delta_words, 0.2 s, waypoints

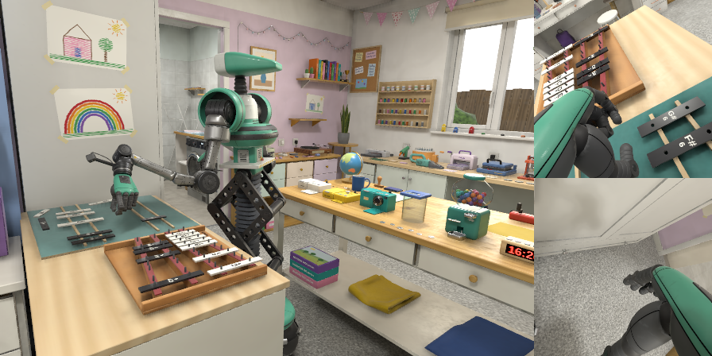R -338 379 1935, 27 96 7, -93 24 27, 96, tips 15 -12 123, 21 106 124, 4 106 125, -13 107 122, -28 104 102. L -495 362 1076, -18 97 -14, -61 0 79, 16, tips 17 -25 106, 17 -69 108, 7 -43 74, -10 -41 66, -21 -39 60. Base. Camera 442, 1 20 98, 100 -3 0

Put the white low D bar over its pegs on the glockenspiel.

R right 0t500500500 L left 44 away 31 tipaway 0 open 1t500501500i500500500m500500500r500500500l500500500 B500500500
